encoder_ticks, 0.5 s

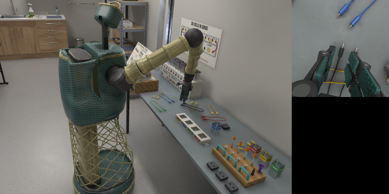R joints 130 23 24 111 -51 -38 -72, 682 -164 76, -4 7 -100, 89 46 0, 32. Torso joints 628. Base. Camera -489 -1434 957, 47 75 -46, 86 -50 5
3529,2309,2326,3315,1463,1614,1232,32,628,0,0,2048

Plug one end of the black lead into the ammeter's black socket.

3492,2317,2313,3292,1452,1635,1213,32,628,0,0,2048
